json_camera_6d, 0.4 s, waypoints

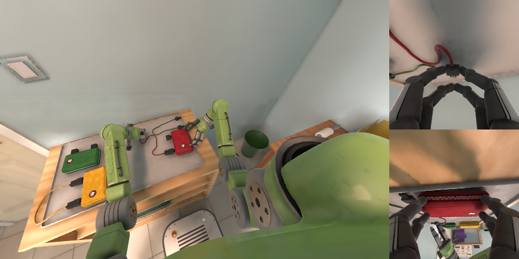R -28 43 784, -61 62 48, 30 75 -59, 104, tips 18 -60 147, 18 60 147, -18 59 146, -18 -59 146. L -334 21 795, 3 2 100, -100 -5 3, 22, tips 19 15 147, 18 -23 147, -18 -5 144, -18 7 144. Base. Head -22 52. Camera 699, 0 -62 -79
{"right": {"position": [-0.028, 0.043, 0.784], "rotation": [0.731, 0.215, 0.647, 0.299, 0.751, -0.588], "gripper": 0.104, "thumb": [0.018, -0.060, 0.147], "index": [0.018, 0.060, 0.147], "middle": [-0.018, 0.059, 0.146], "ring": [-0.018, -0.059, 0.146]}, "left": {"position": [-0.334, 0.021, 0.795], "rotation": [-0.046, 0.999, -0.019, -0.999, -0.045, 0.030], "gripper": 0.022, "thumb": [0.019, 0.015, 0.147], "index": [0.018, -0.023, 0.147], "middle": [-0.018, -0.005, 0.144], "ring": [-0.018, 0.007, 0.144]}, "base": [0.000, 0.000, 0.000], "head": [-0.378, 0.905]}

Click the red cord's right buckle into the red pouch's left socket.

{"right": {"position": [-0.028, 0.043, 0.785], "rotation": [0.731, 0.216, 0.647, 0.299, 0.751, -0.589], "gripper": 0.104, "thumb": [0.018, -0.060, 0.147], "index": [0.018, 0.060, 0.147], "middle": [-0.018, 0.060, 0.146], "ring": [-0.018, -0.060, 0.146]}, "left": {"position": [-0.295, 0.028, 0.790], "rotation": [-0.397, 0.916, 0.048, -0.866, -0.392, 0.310], "gripper": 0.007, "thumb": [0.019, 0.001, 0.141], "index": [0.018, -0.001, 0.139], "middle": [-0.018, 0.004, 0.139], "ring": [-0.018, -0.002, 0.139]}, "base": [0.000, 0.000, 0.000], "head": [-0.377, 0.904]}
